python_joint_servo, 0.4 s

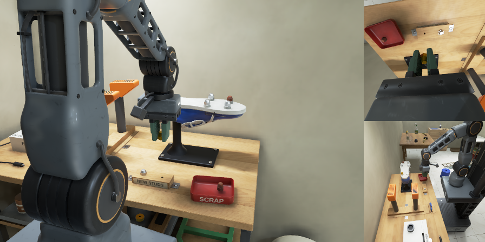R joints -5 0 128 0 52 -6, 380 29 893, -1 0 -100, -19 98 0, 15. Torso joints 385. Base. Camera -197 -277 1203, 85 36 -39, 39 -92 -1
arm.servo_j([-0.091, 0.002, 2.241, -0.002, 0.908, -0.097])
arm.gripper.move(0.015)
torso.move(0.385)
base.move(0.000, 0.000, 0.000)

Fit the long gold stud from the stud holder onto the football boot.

arm.servo_j([-0.106, -0.049, 2.022, 0.002, 1.180, -0.812])
arm.gripper.move(0.000)
